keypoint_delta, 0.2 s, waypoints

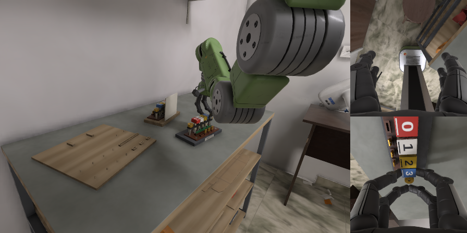R 159 272 732, 15 98 15, -70 0 71, 21, tips 18 -18 145, 18 19 145, -18 5 141, -18 -5 141. L -255 166 64, 0 100 0, 16 0 99, 126, tips 18 74 147, 18 -74 147, -18 -74 147, -18 74 147. Base. Camera 357, 2 37 93, 100 -6 0

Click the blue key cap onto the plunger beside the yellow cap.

R500508500490500508510501488t500532482i500457473m500472481r500528481 L500500501500500501500499501 B500500500
